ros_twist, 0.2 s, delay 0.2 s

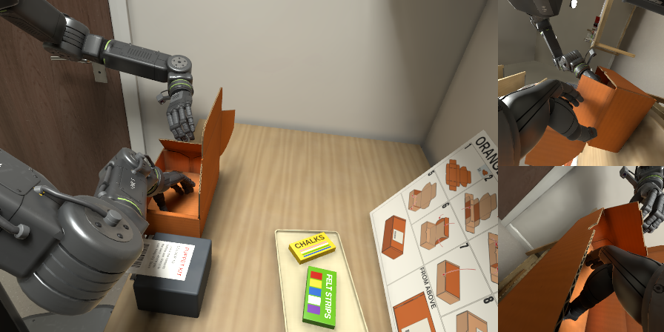R 397 47 863, 36 -11 -93, 36 93 2, 81, tips 13 -11 102, 18 88 104, 3 90 105, -10 90 102, -23 88 86. L 435 189 957, 32 -58 -75, 42 80 -43, 50, tips 13 -8 105, 18 -71 105, 4 -71 105, -11 -71 102, -23 -72 92. Base. Camera 394 -565 1442, 21 77 -60, 97 -21 7

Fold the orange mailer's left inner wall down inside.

right_twist: {linear: {x: 0.000, y: 0.000, z: 0.000}, angular: {x: 0.00, y: 0.00, z: 0.00}}
right_gripper: {position: 0.072}
right_thumb: {thumb_x: 0.000, thumb_y: 0.000, thumb_z: 0.000}
right_index: {index_x: 0.000, index_y: 0.000, index_z: 0.000}
right_middle: {middle_x: 0.000, middle_y: 0.000, middle_z: 0.000}
right_ring: {ring_x: 0.000, ring_y: 0.000, ring_z: 0.000}
right_little: {little_x: 0.000, little_y: 0.000, little_z: 0.000}
left_twist: {linear: {x: -0.005, y: 0.003, z: -0.049}, angular: {x: 0.15, y: 0.08, z: -0.14}}
left_gripper: {position: 0.052}
left_thumb: {thumb_x: 0.000, thumb_y: 0.000, thumb_z: 0.000}
left_index: {index_x: 0.000, index_y: 0.000, index_z: 0.000}
left_middle: {middle_x: 0.000, middle_y: 0.000, middle_z: 0.000}
left_ring: {ring_x: 0.000, ring_y: 0.000, ring_z: 0.000}
left_little: {little_x: 0.000, little_y: 0.000, little_z: 0.000}
cmd_vel: {linear: {x: 0.000, y: 0.000}, angular: {z: 0.00}}
